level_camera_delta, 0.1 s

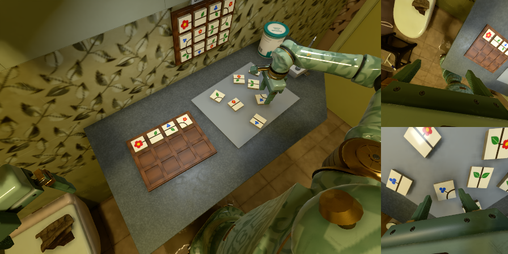R 316 629 505, 0 100 1, -9 0 100, 66. L -276 362 24, 0 100 0, 67 0 74, 110. Base. Camera 682, -1 88 48, 100 1 0

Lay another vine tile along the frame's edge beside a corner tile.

R500503500 L500500500 B500500500
